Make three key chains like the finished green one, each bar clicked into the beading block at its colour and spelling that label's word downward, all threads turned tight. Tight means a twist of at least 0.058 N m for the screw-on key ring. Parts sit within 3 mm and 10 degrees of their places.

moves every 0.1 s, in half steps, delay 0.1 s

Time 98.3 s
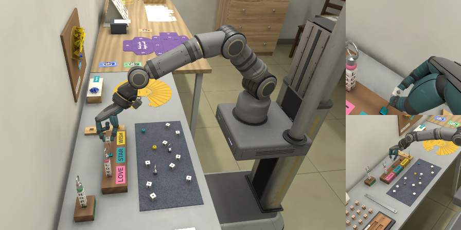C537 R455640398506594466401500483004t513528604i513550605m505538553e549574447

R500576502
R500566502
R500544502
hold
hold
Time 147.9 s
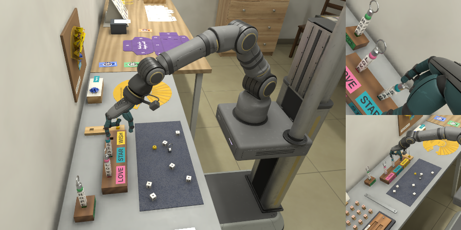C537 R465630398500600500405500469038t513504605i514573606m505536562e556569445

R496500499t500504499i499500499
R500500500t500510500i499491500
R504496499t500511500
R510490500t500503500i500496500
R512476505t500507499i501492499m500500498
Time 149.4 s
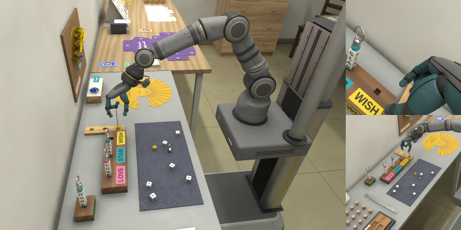C537 R458637429505597477403500478022t513516604i513563605m505536562e554567462

R473588598474510494500
R482590568476510496500
R489580540481508497500
R497558519
hold
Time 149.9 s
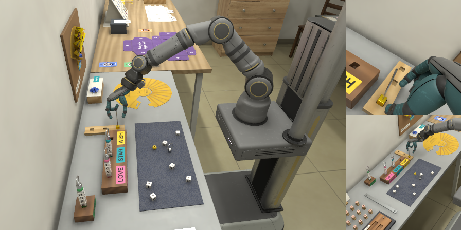C537 R453652444506592461401500483022t513515604i513563605m505536562e546574476

R500516502498502499500
hold
hold
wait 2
R501510489500498500500t500506500i500495500
R503520479
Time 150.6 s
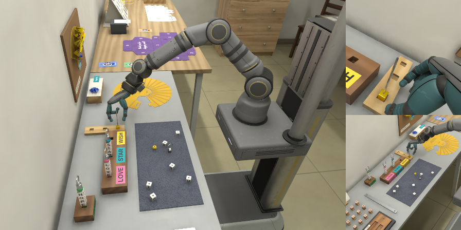C537 R453655445507591460401500485022t513515604i513563605m505536562e544576478

R503526472i500495500
R503526472500498500500t500505500i500495500
Rt500504500i500495500
R501510489t500504500i500495500
Rt500504500i500495500
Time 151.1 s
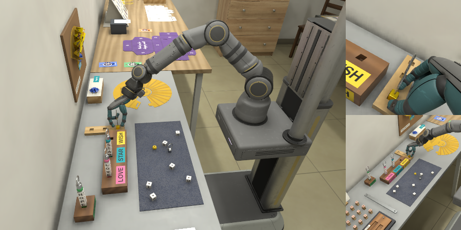C537 R454659440507591460401500483011t513523605i513556605m505536562e542578477

Rt499504500i500495500
Rt499505500i500494500
Rt499505500i500494500
Rt499502500i500498500
Rt500506498i501494498
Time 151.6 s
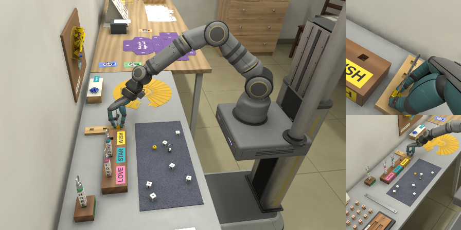C537 R454660440507591460401500483004t513527605i513550606m505536562e542578477

Rt501510496i502490496m500500498
R500498500t501514495i502487495m500500497
R500478500t501511496i502490496
R499456496t500507498i501494498m500500497
R495444481505500497500t500505498i501495498m500500497
R491444463512500491500t500505499
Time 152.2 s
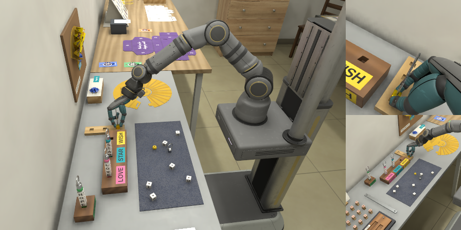C537 R454658440507591460401500483002t513528604i513549606m505536559e543577477

R486462446521502484500m500500497
R483480434526502481500
R483496432530502480500
R484502438529502482500
R487502450523502486500
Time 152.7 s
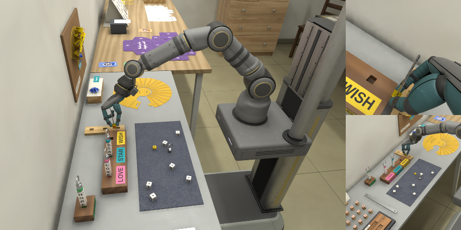C537 R452651430516594471402512484003t513527605i514549605m505537556e542577463

R491502463518502489500
R495502479
hold
R499500496
hold
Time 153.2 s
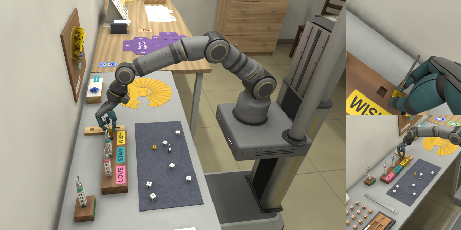C537 R450652424523596482403520487003t513527605i514549605m505537555e539582454

hold
hold
R504502483501504498500
R506504467503506495500
R506506466503506495500
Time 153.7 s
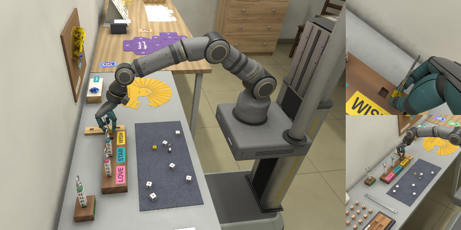C537 R451652422523596482403521488003t513527605i514549605m505537555e539582453

R503504479t501506498
R502504491
R500504498
R497504497
R497504495498500500500
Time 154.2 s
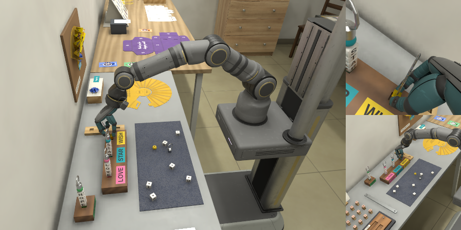C537 R451653418524595483403523490003t513527604i513549605m505537555e539583450

R497502497493500504500
R500502500486500510500
R501502504481500513500
R503502505479502516500
R504502507477502516500t502507498
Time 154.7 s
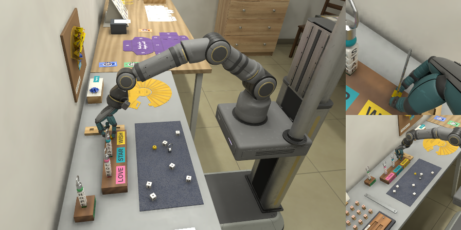C537 R451654418520595476402518489003t513527604i514548605m505537555e539582452

R504504509477500516500t502509498i501494498m500501499
R504504509477500516500t502510498i501493498
R504504509479500516500t501509498i501494498
R504502507484500512500t501506499i501496499
hold
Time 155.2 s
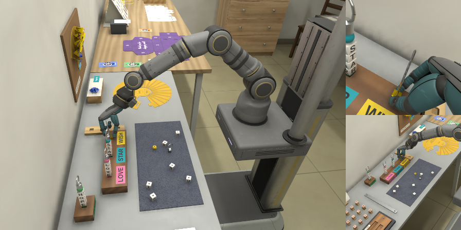C537 R451654419510592462401506487003t514528605i514549605m505538555e541578460

hold
R500500502i500494498m500500501
hold
hold
Rt501504499i501496499
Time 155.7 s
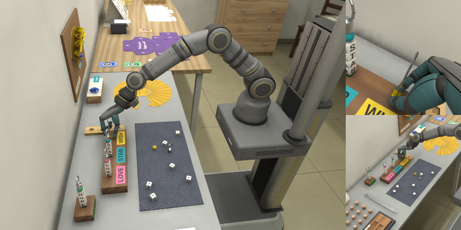C537 R452655419508591460401503487003t514527605i513549605m505538555e541578463

Rt500502500i500499500
Rt500499500i500501500
Rt500499500i500501500
Rt500498500i500502500
Rt500498500i500503500
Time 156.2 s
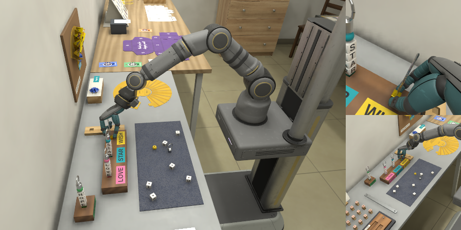C537 R452655419508591460401503487006t514526605i513551606m505538556e541578463

Rt500496500i499505500
Rt500497500m500500501
Rm500500502
Ri500502500
hold
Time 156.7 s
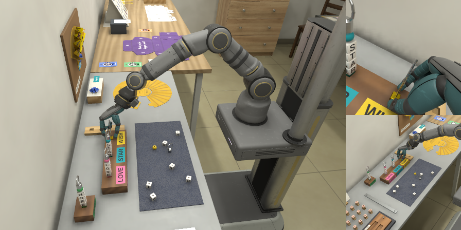C537 R452655419508591460401503487011t513522605i513555606m506538557e541578463

Rm500499501
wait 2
R502494500499500502500t499507500i500494500m500500504
R504492499500500506500
Rt499507500i500494500
Rt500505499i501496499
R500504500t501509497i502492497m500500499
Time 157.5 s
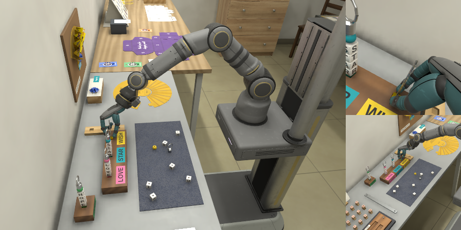C537 R452654419506591460401501487002t513529605i513550606m506537562e542577464

R500510500t500501500i500499500m500500501
R500516500t500499500
R500518502t500501500i499500500m500500501
Rt500505498i501495498m500500498
Rt500506498i501494498
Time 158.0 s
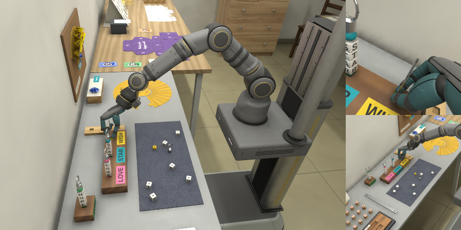C537 R452655419505591460401500487000t514533604i514547605m506537562e542577464

Ri501495498m500500497
R500514498t499509497i501493497m500500497
hold
Ri501492497m500500497
Rt499510497
Rm500500497
R500512498t499507498i501494498
R500498498t500502499i501498499m500500501
R500484502t500499500i500501500
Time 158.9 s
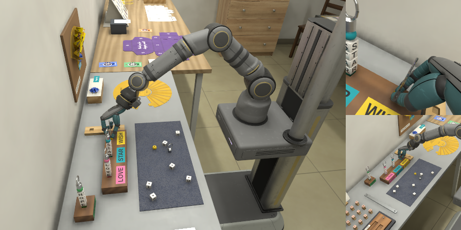C537 R452655419505591460401500487000t515534604i514546604m506537555e542577465

R503474520500498500500t500498500
R508470539500494500500t500497500i499502500
R524478546500480500500t500497500i499503500
R540488537500466502500t499493500i499507500m500500502e514488548
R554498526500456502500t499487501i500513501
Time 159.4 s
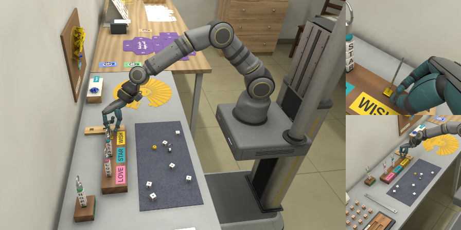C537 R454651424507591460402500482000t515530604i513549604m506537557e544575467

R562502517500450502500t499486501i500513501
R563504513500448502500i500510501m500500502
R565504511500446502500t499494500m500500503
R565506511500446502500
R565506511500446502500
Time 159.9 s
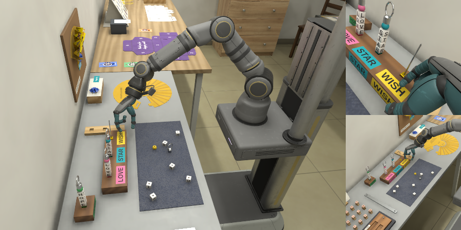C537 R466652427518592465413499451021t513516605i513563605m506537561e546574476

R565508513500446502500
R565508513500446502500
R565506511500446502500
R565506511500448502500
R565506511502448501500
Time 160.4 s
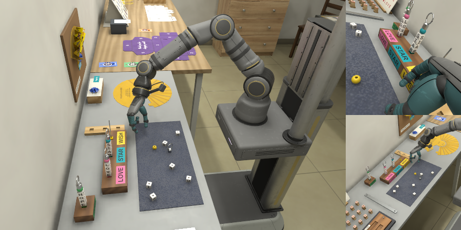C537 R479653430527593474436498423022t513515605i513563605m506537562e547574482

R565506511502448501500
R566506510502446501500
R566508510502446500500
R566508510502446500500
R566508510500446502500
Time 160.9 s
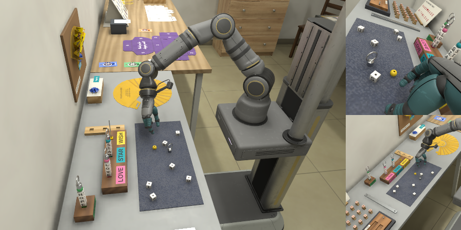C537 R492655432533593487466499406022t513515605i513563605m506537562e548574483

R565506511500448502500
R565506511500448502500
R562506509502452501500
R553504507502456501500
R538504505502470500500
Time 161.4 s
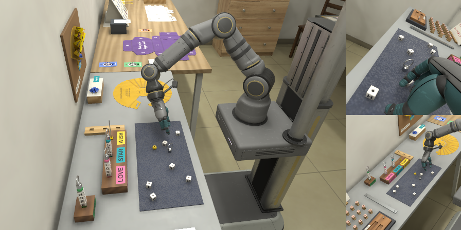C537 R504656434534594499500499400022t513515605i513563605m506537562e549574484

R521502503500482500500
R509500502
hold
hold
hold
R508512500500502500500t500504500i500497500
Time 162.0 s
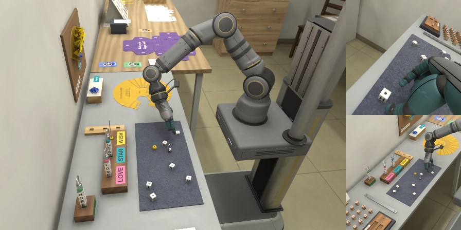C537 R508656435534594503510499401022t513515605i513563605m506537562e549573483

R516524500500506500500t500506500i500495500
R523530500i500495500
R523528500t500505500i500495500
R516520500t500505500i500495500
Ri500495500
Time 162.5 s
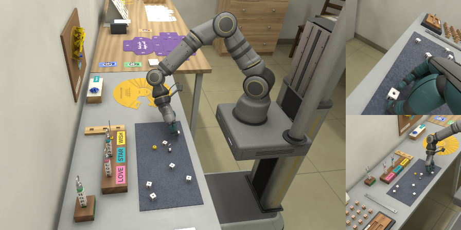C537 R511661435534594502508499400013t513521605i513557606m506537562e549573484

Rt500504500i500494500
Rt500504500i500494500
Rt499505500i500494500
Rt499503500
Rt500504498i501495498
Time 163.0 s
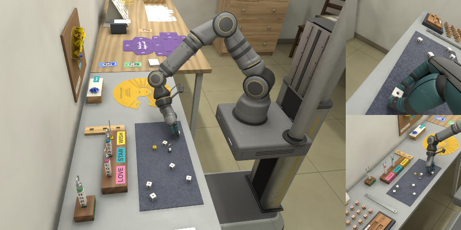C537 R512662434534594502508499400005t513526605i513551606m506537562e550573484

R499496502t501508497i502491496m500500498
R496474501t501511496i502489495m500500497
R489450499500502500500
R472442497500516500500t501511497i501490497m500500497
R455446493500530500500
